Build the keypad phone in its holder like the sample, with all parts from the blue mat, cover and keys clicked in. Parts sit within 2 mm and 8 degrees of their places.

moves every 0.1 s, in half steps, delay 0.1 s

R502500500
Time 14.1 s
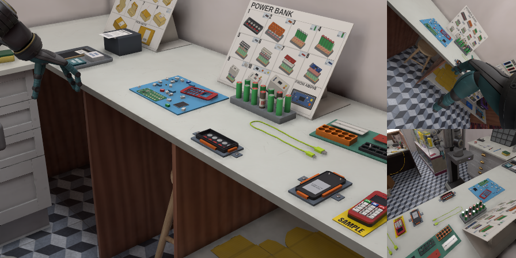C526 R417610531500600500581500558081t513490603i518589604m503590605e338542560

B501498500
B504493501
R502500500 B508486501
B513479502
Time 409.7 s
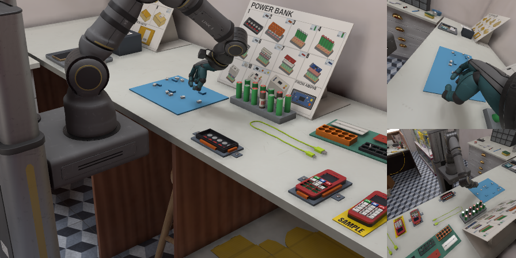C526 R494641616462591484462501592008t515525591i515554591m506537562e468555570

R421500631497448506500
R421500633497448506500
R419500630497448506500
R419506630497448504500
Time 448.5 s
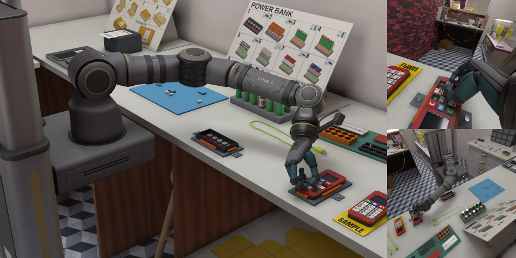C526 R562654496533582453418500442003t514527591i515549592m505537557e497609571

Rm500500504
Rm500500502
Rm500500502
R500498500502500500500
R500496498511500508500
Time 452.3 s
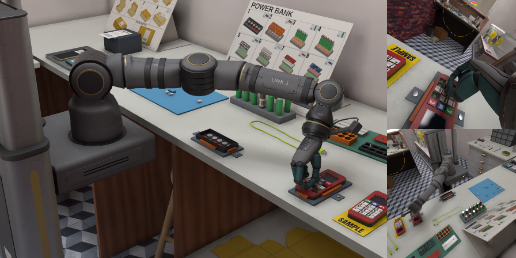C526 R562654497516596477417500444000t515534589i517543591m506537554e501606549

R494456511500496500500t500491502i498511501m500499507
R487448528500490500500t500494501
R478446549498484498500i499503500
R463450577496476497500e461454656
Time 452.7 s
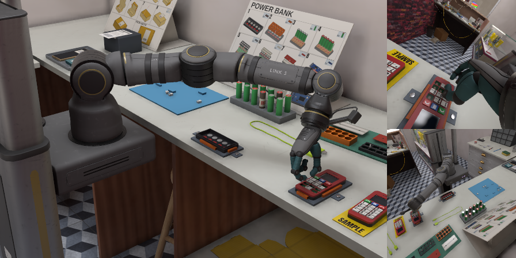C526 R561648499516596478419500441007t515526591i515554592m506536562e500603554

R448456601494468497500e440454674
R437470619494462497500e415462680
R430482628494458497500
R429492632494456497500
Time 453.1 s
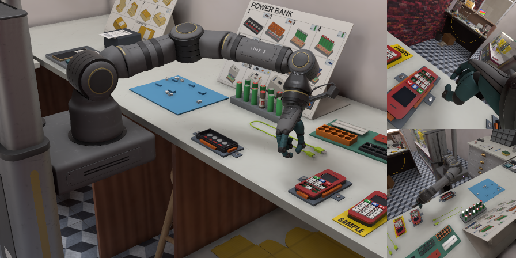C526 R554642514522595479430501429007t515525591i515554592m506536562e493595578

R429498634497456495500
R431500634497456495500
R431500634497456495500
R431500634497456495500e351486576
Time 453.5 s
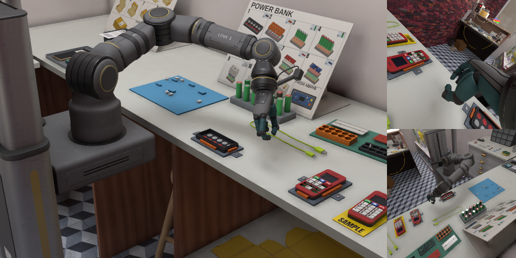C526 R543641535530594483449501414007t515525591i515554592m506536562e474590600

R431500632497456495500e350490560
R431500632497456495500e348496545
R431500632497456495500
R433500633499456496500
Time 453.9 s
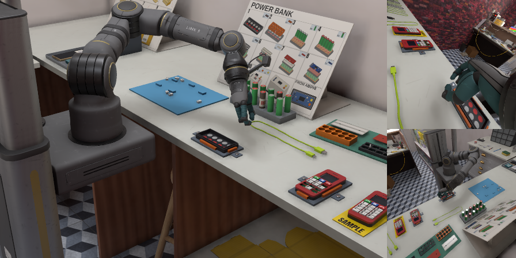C526 R533641556536593489471500404007t515525591i515554592m506536562e451588611

R433500633499456494500
R433500633501456494500
R433500633501456494500
R433500631501456494500
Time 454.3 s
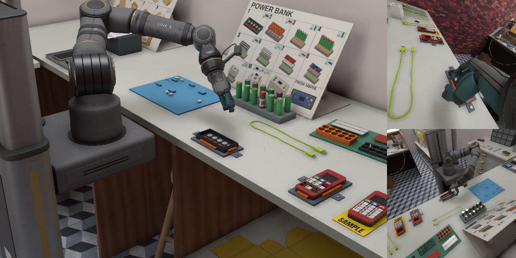C526 R522641577541591498494500400007t515525591i515554592m506536562e428588613

R433500631501456494500
R435500631501456494500
R435502633501456494500
R435508631501456494500e423516463
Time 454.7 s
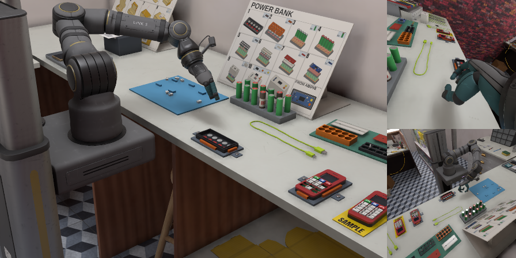C526 R512641597544589508518500402007t515525591i515554592m506536562e410589608

R436516629503456494500e435524467
R442530616503460496500e448524473
R451540599503466496500
R466548571502476498500
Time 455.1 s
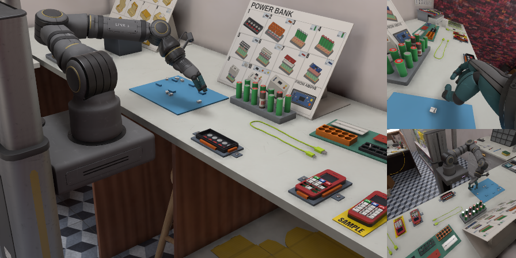C526 R502643617544588519540500408007t515525591i515554592m506536562e398592603

R478548547502484498500
R490542525
R496532511
R499520504
